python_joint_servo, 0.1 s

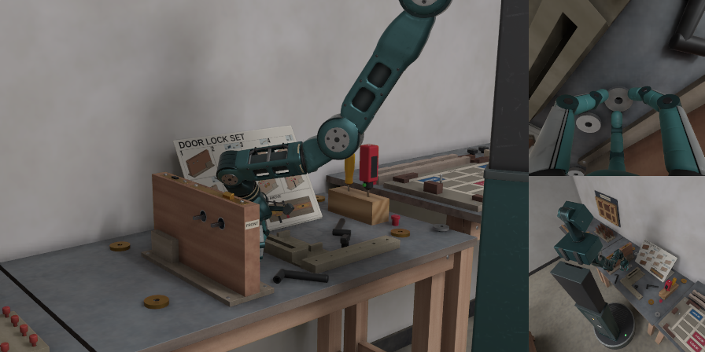R joints -8 23 56 -37 -94 -67, 476 -15 25, 1 0 -100, 22 98 0, 36, tips 0 -23 153, 24 14 152, -24 14 152. Torso joints 748. Base. Camera -189 1386 592, 40 -89 -23, -91 -41 0
arm.servo_j([-0.132, 0.398, 0.975, -0.654, -1.635, -1.170])
arm.gripper.move(0.036)
arm.move_thumb(0.000, -0.023, 0.153)
arm.move_index(0.024, 0.014, 0.152)
arm.move_middle(-0.024, 0.014, 0.152)
torso.move(0.748)
base.move(0.000, 0.000, 0.000)

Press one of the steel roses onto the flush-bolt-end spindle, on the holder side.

arm.servo_j([-0.132, 0.400, 0.973, -0.653, -1.635, -1.170])
arm.gripper.move(0.031)
arm.move_thumb(0.000, -0.021, 0.153)
arm.move_index(0.022, 0.013, 0.152)
arm.move_middle(-0.021, 0.012, 0.152)
